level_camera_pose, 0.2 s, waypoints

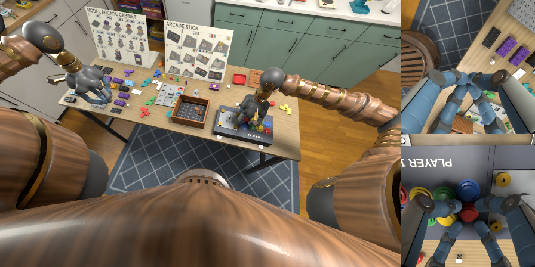R 264 648 381, 0 100 0, -50 0 86, 38, tips 0 -28 178, 29 0 178, 0 29 178, -29 1 177. L -460 532 421, 0 100 0, -89 0 45, 5, tips 0 12 178, 13 0 177, 0 -12 178, -11 0 178. Base. Camera 1521, 1 91 41, 100 -1 0
R566662345500600500450500586038t500500500i500500500m500500500r500500500 L385633355500600500411500545005t500500500i500500500m500500500r500500500 B500500500

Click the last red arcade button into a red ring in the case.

R566661345500600500450500586037r497498501 L385633355500600500411500545000t500498499i498500500m500503499r503500498
